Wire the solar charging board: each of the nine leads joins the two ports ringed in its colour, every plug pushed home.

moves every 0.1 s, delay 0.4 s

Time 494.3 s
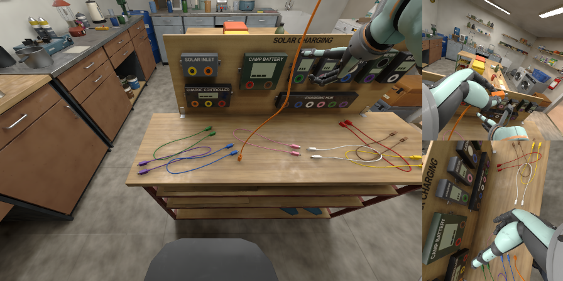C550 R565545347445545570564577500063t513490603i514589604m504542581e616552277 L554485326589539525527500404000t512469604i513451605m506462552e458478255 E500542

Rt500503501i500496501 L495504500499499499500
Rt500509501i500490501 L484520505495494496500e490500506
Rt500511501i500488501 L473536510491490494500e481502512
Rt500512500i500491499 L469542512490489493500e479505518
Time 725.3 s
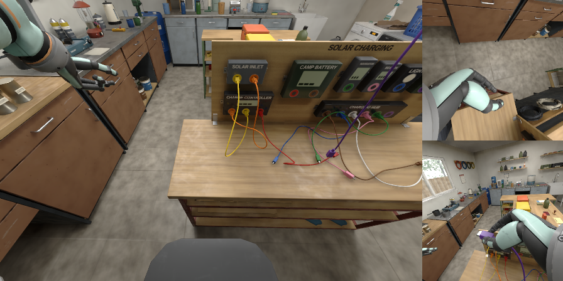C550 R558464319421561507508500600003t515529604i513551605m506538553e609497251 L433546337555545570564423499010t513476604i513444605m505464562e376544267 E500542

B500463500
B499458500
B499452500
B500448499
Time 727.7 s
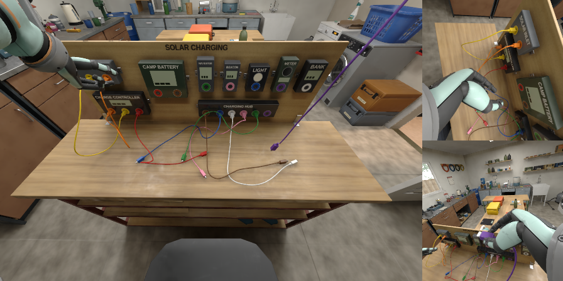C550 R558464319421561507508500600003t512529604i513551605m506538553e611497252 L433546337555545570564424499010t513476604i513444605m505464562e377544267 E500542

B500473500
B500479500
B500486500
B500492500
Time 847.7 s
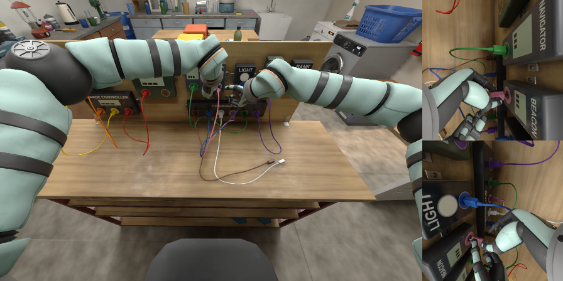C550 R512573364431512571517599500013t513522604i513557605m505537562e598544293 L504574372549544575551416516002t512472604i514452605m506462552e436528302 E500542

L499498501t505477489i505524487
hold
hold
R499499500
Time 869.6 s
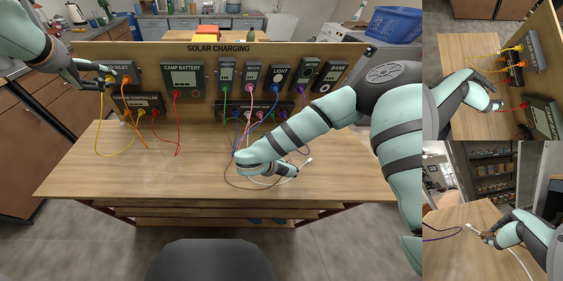C550 R566608313550562561577500436000t512531604i513550605m506537556e574530301 L433547338554545570564423500010t513477604i513444605m505464562e376518253 E500542

R501500499500500500500
R501498500
hold
R494496502501499503500 Lt500501500i500499500
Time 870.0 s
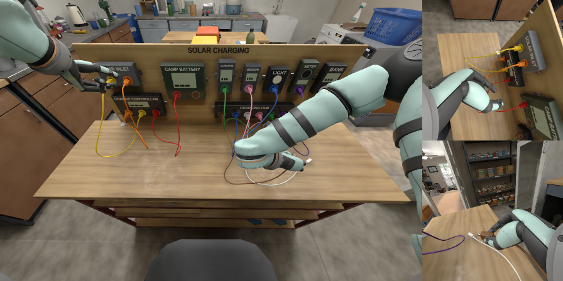C550 R565599312551562560577500436000t513531604i513550605m506538554e575524299 L433547338554546570564424500010t513477604i513444605m505464562e376518254 E500542

R477489511504495511500
R462483519507492517500
R457481522508491520500 Lt500501500
R457482523508491520500
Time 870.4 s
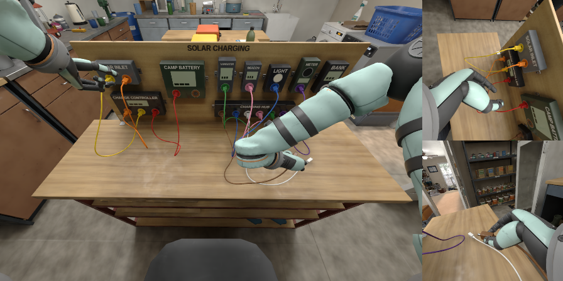C550 R564598312549562561577502437000t513531604i513550605m506538553e575524299 L433547337554545570564424500011t513477604i513444605m505464562e376518253 E500542

R458482523508491520500
R458482523508491520500
R457481523508490521500
R457482523508490521500
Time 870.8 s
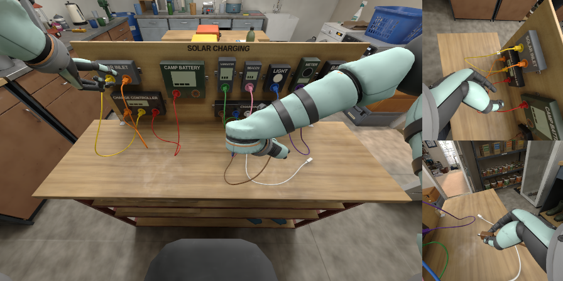C550 R545591322523565572580530448000t512531604i513550605m506538553e576521297 L433547338554545571564423500012t513478604i513443605m505463562e376518253 E500542

R457482522508491520500
R457482523509491521500 L507502502500500498500
R457483523509490521500 L522513510500500492500
R457483523508490521500 L534521517500500487500
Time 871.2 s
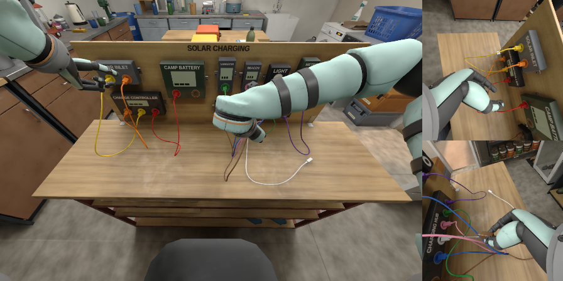C550 R525584333494559580572558463000t512531604i513550605m506538553e576522298 L433547338554545571564424500012t513478604i513443605m505463562e376518253 E500542

R457484524508490521500 L539524519500500485500
R457485525509490521500 L539525519500500484500
R457486525509490521500 L539525518500500484500
R463495526508492519500 L539525518500500484500
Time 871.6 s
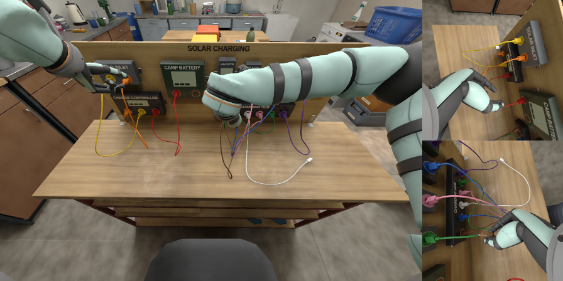C550 R505576343467544584555581480000t512531604i513550605m506538553e575528301 L441552342559539570556417499012t513478604i513443605m505463562e378519260 E500542

R477514528505495512500 L538524517500500485500
R490527527503497505500 L534521516500500486500e514517525
R497524522 L527517512500500488500
R501515515 L519511508501500492500
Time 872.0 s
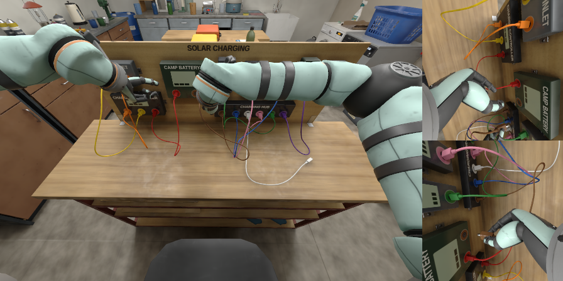C550 R487571353448524582533594494000t512531604i513550605m506538553e571536303 L456562350566527570538407500012t513478604i513443605m505463562e382523269 E500542

R502508508 L511505503
R501503503 L506502500500500499500
hold
hold
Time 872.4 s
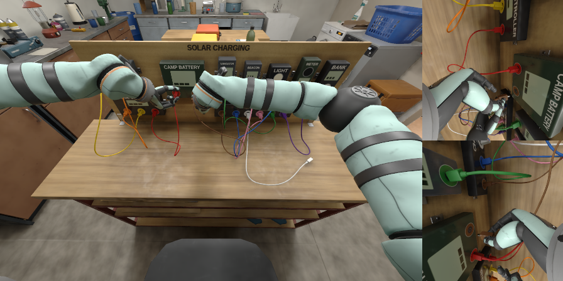C550 R482580364443517581526596498000t512531604i513550605m506538553e567548304 L470570357570513570518402500012t513478604i513443605m505463562e388531280 E500542

hold
R501500504498500501500 L504502504
R501500508497500501500 L506504509
R501499508498500500500 L507506511
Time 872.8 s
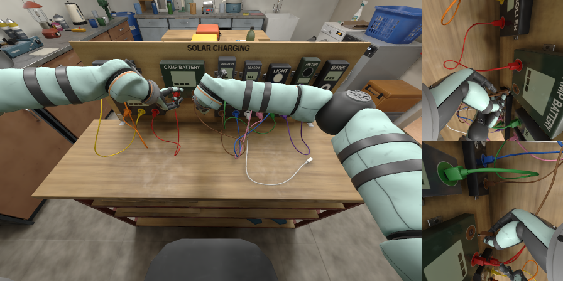C550 R482581366443517581526597498000t512531604i513550605m506538553e567549305 L471571357570512570517402500012t513478604i513443605m505463562e389532282 E500542

R501498505 L507507510
R501498504 L505508507
R501498504t505525488 L504510504
R501498504 L502512501
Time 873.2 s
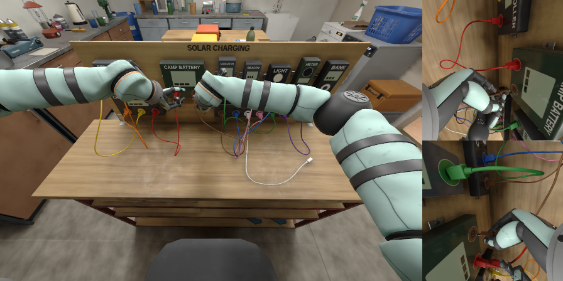C550 R482582368443519580526597496000t512531604i513550605m506538553e566550305 L473573360570512570517402500012t513478604i513443605m505463562e391533284 E500542

R501498504 L501513499
R501498504
L501502499
hold
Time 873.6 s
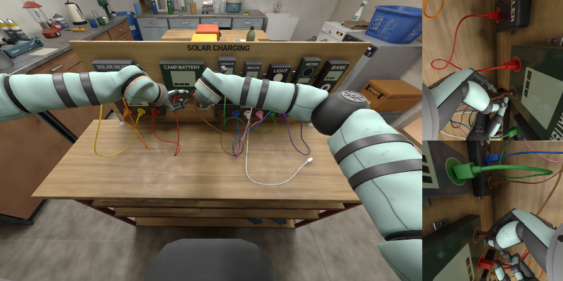C550 R482582371443519580526596495000t513531604i513550605m506538553e564550305 L475578364570512570517402500012t513478604i513443605m505463562e394537287 E500542

L501499500
hold
hold
L507500502t500498500i500503500
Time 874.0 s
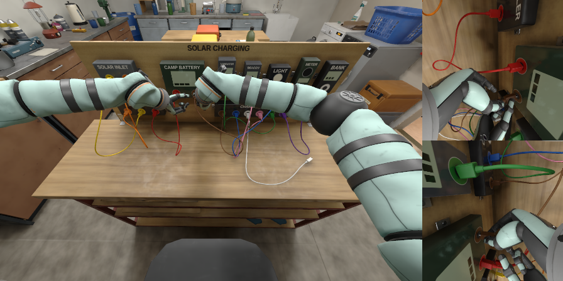C550 R482582372443519580526596495000t512532604i513550605m506538553e564550306 L475581364570512570517402500012t513478604i513443605m505463562e394538288 E500542

L514501505t500495500i500505500
L516502506
L515502506t500496500i500505500
L509500503t500496500i500505500
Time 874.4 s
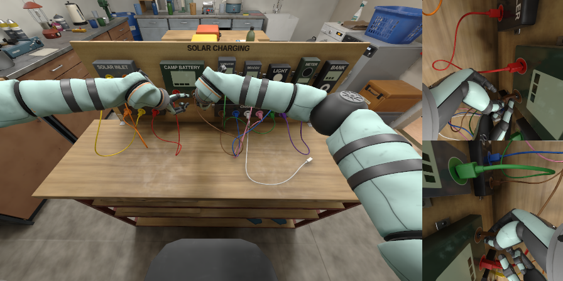C550 R482582372443519580526596495000t512532604i513550605m506538553e564550306 L475581364570512570517402500012t513478604i513443605m505463562e394538288 E500542

L504499500t500497500i501505500
Lt500497501i501506500
R500499502 Lt500497501i501506500
Lt499496500
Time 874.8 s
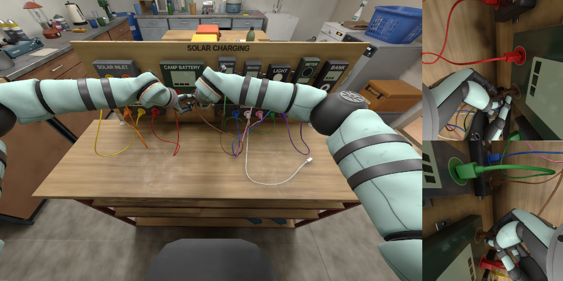C550 R482582372443519580526597495000t512532604i513550605m506538553e564550305 L481582367570513570517402500004t513473604i513449606m505463562e399539292 E500542

Lt499497499i500502499
L501498502t500492498i501510497m500500499
R500499503t506524488 L501498504t501485495i503516494m500500497
L500498505t502481493i504520492
